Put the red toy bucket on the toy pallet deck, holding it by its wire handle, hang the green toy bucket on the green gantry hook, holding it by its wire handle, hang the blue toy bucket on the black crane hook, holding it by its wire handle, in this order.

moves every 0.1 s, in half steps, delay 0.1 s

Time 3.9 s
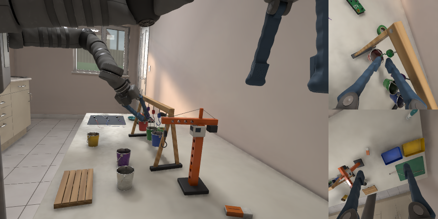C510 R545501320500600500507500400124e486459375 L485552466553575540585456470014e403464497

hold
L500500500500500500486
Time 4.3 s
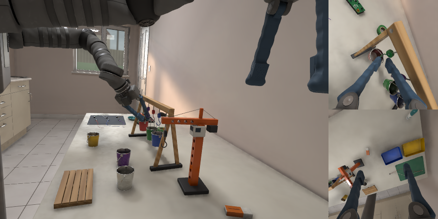C510 R545501320500600500507500400124e486459375 L485552466553575540585456470014e403465497

hold
L500500500
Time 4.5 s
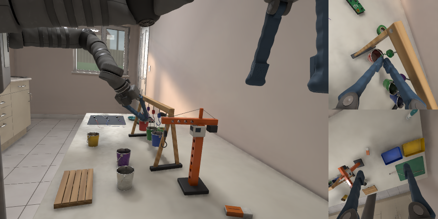C510 R545501320500600500507500400124e486459375 L485552466553575540585456470001e403465497

hold
hold
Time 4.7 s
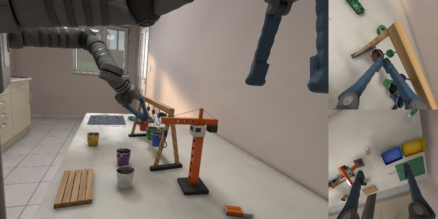C510 R545501320500600500507500400124e486458375 L485552466553575540585456470000e403465497

hold
L500494500
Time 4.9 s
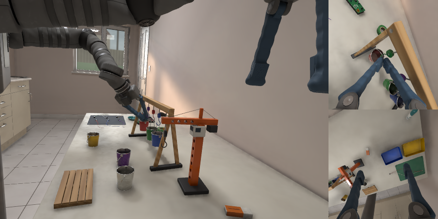C510 R545501320500600500507500400124e486458375 L485552466553575540585456470000e403465497

L500488500
L499482497
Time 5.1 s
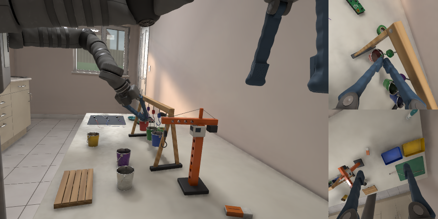C510 R545501320500600500507500400124e486458375 L485552466553575540585456470000e403465497

L495482496
L488486492
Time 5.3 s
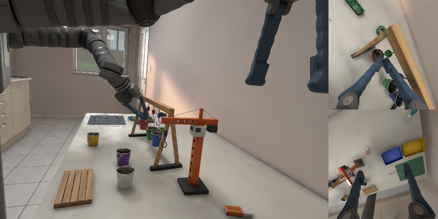C510 R545501320500600500507500400124e486458375 L485550466553575540585456470000e403464497

L482488492
L467486485
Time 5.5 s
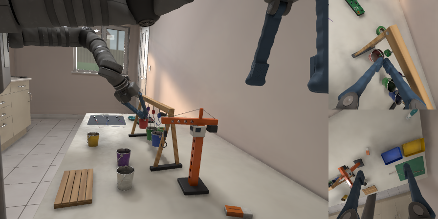C510 R545501320500600500507500400124e486458375 L484549465553575540585456470000e403462497

L456480476500504500500
L442478452501514503500
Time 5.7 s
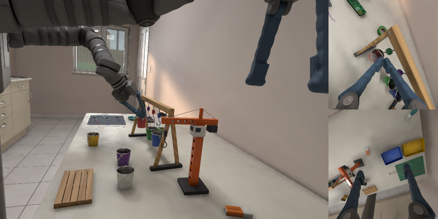C510 R545501320500600500507500400124e486458375 L481548464553575539584456470000e402461498

L438480428501524503500
L446486410502534505500
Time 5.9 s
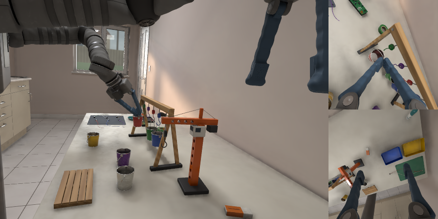C510 R545501320500600500507500400124e486458375 L476546460555575537583456466000e401459498

L458494402501542507500
L468498400503546508500
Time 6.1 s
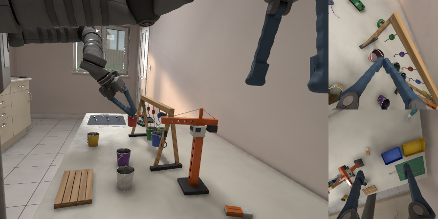C510 R545501320500600500507500400124e486458375 L472544452558575532580457457000e401456497

L470498399503546508500
L470498399501546507500
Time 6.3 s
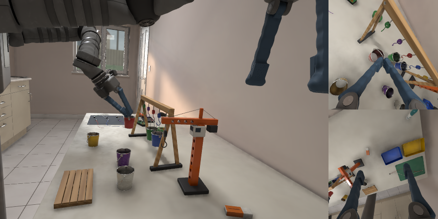C510 R545501320500600500507500400124e486458375 L469544443560576525574460446000e402455496

L471498397501546507500
L470498399501548507500
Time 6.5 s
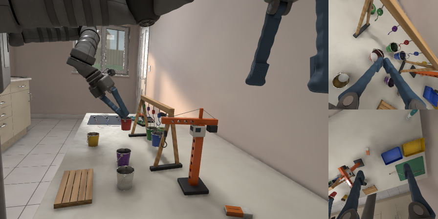C510 R545501320500600500507500400124e486458375 L466544435561578517567462437000e404454494

L470498399502548505500e513502480
L470498399501548507500e516504479
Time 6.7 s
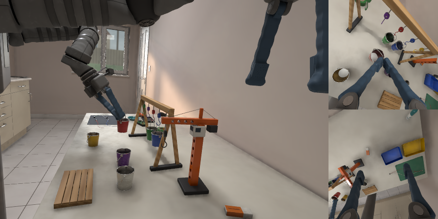C510 R545501320500600500507500400124e486458375 L464544426561579509558463427000e405453492

L470498399501546507500
L470498399501546507500
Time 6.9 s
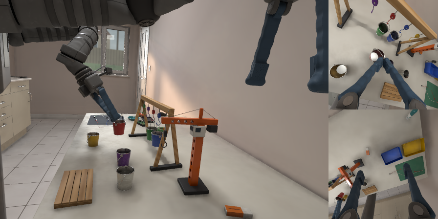C510 R545501320500600500507500400124e486459375 L462544417560580501548465420000e406454490

L469498398501546507500
L469498398502548505500
